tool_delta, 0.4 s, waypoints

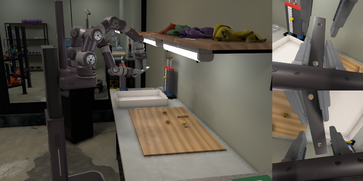R 50 315 1853, 14 98 11, -56 -1 83, 52. L 19 342 1833, 82 13 56, 56 1 -83, 31. Base. Camera 662, 0 26 97, 100 0 0

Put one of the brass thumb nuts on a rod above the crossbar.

R525449485501503474500 L511447501513497500469 B500500500
